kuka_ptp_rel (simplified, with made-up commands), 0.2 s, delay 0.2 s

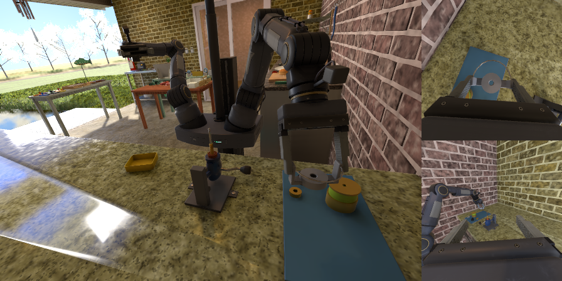R joints -6 -40 -20 118 49 67 96, 283 -215 392, 62 78 -9, 79 -62 4, 110. L joints 1 31 -26 66 -4 48 -4, 623 456 157, 47 16 -87, 33 -94 0, 86. Torso joints 576. Base. Camera 967 417 385, -80 -40 -45, -40 91 -11

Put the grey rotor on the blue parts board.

L: PTP_REL {A1 0.50, A2 2.86, A3 -0.70, A4 2.88, A5 0.26, A6 -5.66, A7 2.27}
L: GRIP(76.8)
